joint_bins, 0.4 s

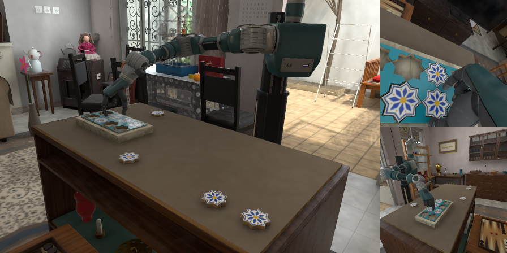R joints 102 128 -108 92 -122 52 -137, 175 -735 882, 0 0 -100, 39 -92 0, 37, tips 15 12 124, 15 82 126, 7 45 68, -10 40 60, -22 40 55. Torso joints 669. Base. Camera 1310 -495 1229, -94 5 -33, 5 100 3

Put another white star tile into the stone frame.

132 107 127 137 111 151 167 119 128 126 128 128 130 128 128 127 130 128 128 129 128 128 130 128 128 128 128
